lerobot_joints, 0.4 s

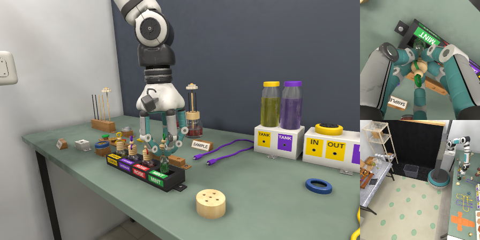R joints 56 43 106 1 31 -127, 355 -411 86, 0 -1 -100, 32 95 -1, 18, tips 0 -17 145, 15 -5 145, 10 13 146, -11 14 146, -17 -5 146. Torso joints 764. Base. Camera 50 -743 249, 72 66 -21, 66 -75 -5
{"j1.pos": 55.6, "j2.pos": 43.2, "j3.pos": 106.2, "j4.pos": 0.6, "j5.pos": 30.7, "j6.pos": -127.3, "grip.pos": 11, "thumb_x.pos": 0.0, "thumb_y.pos": -16.8, "thumb_z.pos": 145.5, "index_x.pos": 15.0, "index_y.pos": -5.1, "index_z.pos": 145.5, "middle_x.pos": 9.7, "middle_y.pos": 13.3, "middle_z.pos": 145.5, "ring_x.pos": -10.7, "ring_y.pos": 14.0, "ring_z.pos": 145.7, "little_x.pos": -16.8, "little_y.pos": -5.5, "little_z.pos": 146.2, "t1.pos": 763.7, "forward.pos": 0.0, "left.pos": 0.0, "turn_left.pos": 0.0}

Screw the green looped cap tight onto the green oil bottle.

{"j1.pos": 55.8, "j2.pos": 45.1, "j3.pos": 105.4, "j4.pos": 0.9, "j5.pos": 30.0, "j6.pos": -139.5, "grip.pos": 2, "thumb_x.pos": 0.0, "thumb_y.pos": -8.3, "thumb_z.pos": 141.2, "index_x.pos": 2.5, "index_y.pos": -0.5, "index_z.pos": 138.9, "middle_x.pos": 2.7, "middle_y.pos": 2.6, "middle_z.pos": 139.1, "ring_x.pos": -2.4, "ring_y.pos": 2.8, "ring_z.pos": 138.6, "little_x.pos": -3.9, "little_y.pos": -0.7, "little_z.pos": 138.3, "t1.pos": 763.1, "forward.pos": 0.0, "left.pos": -0.1, "turn_left.pos": 0.0}
